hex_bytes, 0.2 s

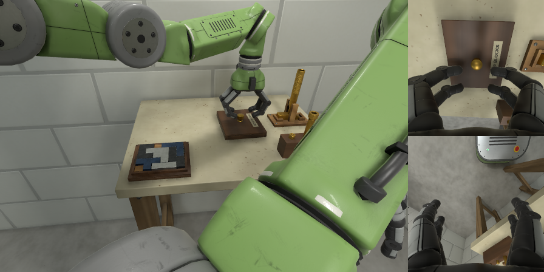R 196 277 203, 0 100 0, -76 0 65, 126, tips 18 -74 147, 18 74 147, -18 74 147, -18 -74 147. L 120 333 579, -1 100 -1, 99 1 13, 44, tips 18 31 130, 18 -30 130, -18 -30 130, -18 30 131. Base. Camera 383, 0 58 81, 100 0 0

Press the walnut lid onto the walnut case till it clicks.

8058027FD80080080000080080080080080080080080080080080080080680E806800800800A5D800800800800800800800800800800800800800800800
